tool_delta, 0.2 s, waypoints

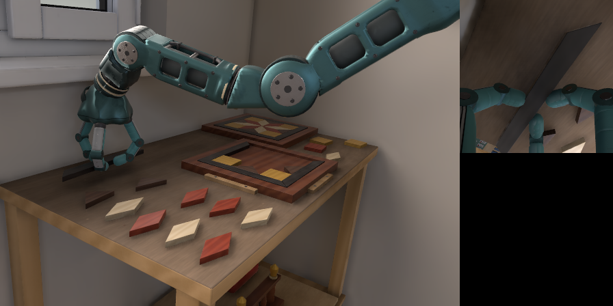R -216 283 734, 0 100 0, 88 0 -47, 28, tips 0 -24 136, 19 11 136, -19 11 136. Base. Camera 308, 3 30 95, 100 -8 0

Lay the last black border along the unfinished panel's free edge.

R507524480500500500486t500504498i498497498m502497498 B500500500
